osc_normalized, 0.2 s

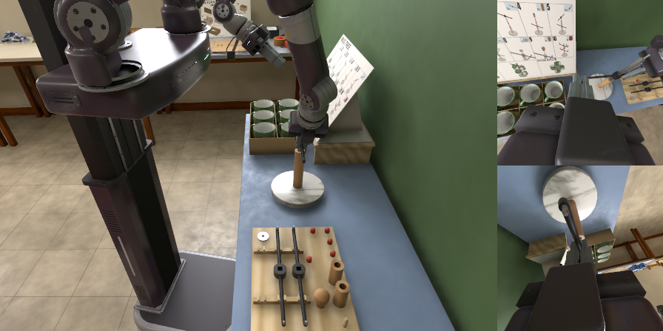R 407 70 213, -15 47 -87, -98 -15 9, 8. L 311 286 369, 77 -9 -63, -11 -99 0, 4. Base. Camera 446 -699 686, -20 79 -58, 97 22 -4

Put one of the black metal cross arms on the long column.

[0.006, 0.002, -0.134, 0.000, 0.000, 0.000, 1.00, 0.000, 0.000, 0.000, 0.000, 0.000, 0.000, 0.85, 0.000, 0.000, 0.000]
